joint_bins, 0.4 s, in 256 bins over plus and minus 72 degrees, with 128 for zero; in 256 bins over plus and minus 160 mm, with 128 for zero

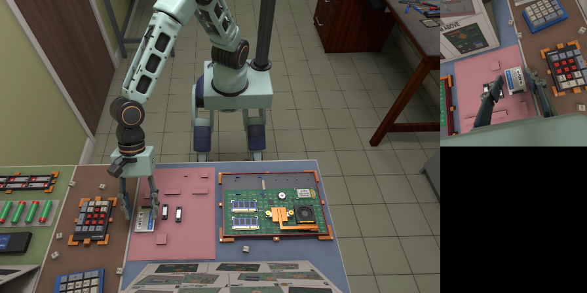R joints 31 26 -2 100 31 32 -56, 583 -267 911, 50 -1 -87, -1 -100 1, 59. Torso joints 246. Base. Camera 922 -45 1648, -60 0 -80, 2 100 -2

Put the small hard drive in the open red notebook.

128 128 128 128 128 127 127 109 128 128 128 128
